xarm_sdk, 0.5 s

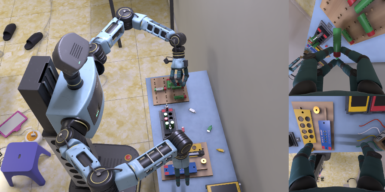R 502 -247 155, 0 0 -100, 19 -98 0, 112, tips 19 -66 131, 19 66 131, -19 66 131, -19 -66 131. L 479 227 119, 8 -60 -79, 53 70 -48, 12, tips 19 14 130, 19 -14 130, -19 -6 130, -19 4 131. Base. Camera 531 -813 1411, -14 59 -80, 99 11 -9
right.set_servo_cartesian([502.3, -246.6, 154.6, -179.9, 0.0, 10.8])
right.set_gripper_position(850)
right.move_thumb(18.6, -65.9, 131.1)
right.move_index(18.6, 65.7, 131.2)
right.move_middle(-18.6, 65.7, 131.2)
right.move_ring(-18.6, -65.7, 131.2)
left.set_servo_cartesian([479.0, 226.9, 119.2, -148.8, 22.0, 155.3])
left.set_gripper_position(90)
left.move_thumb(18.8, 14.3, 130.0)
left.move_index(18.6, -13.7, 129.7)
left.move_middle(-18.6, -5.6, 130.1)
left.move_ring(-18.6, 4.3, 130.7)
base.move(0.0, 0.0, 0.0)

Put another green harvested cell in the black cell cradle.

right.set_servo_cartesian([502.6, -246.8, 154.3, -179.9, 0.0, 10.8])
right.move_thumb(18.6, -65.8, 131.2)
left.set_servo_cartesian([464.8, 143.8, 137.1, -135.1, 49.2, 135.9])
left.set_gripper_position(0)
left.move_thumb(18.8, -2.9, 122.0)
left.move_index(18.6, 11.6, 116.1)
left.move_middle(-18.6, 18.9, 114.0)
left.move_ring(-18.6, -22.1, 112.8)
base.move(-0.1, 0.1, 0.0)
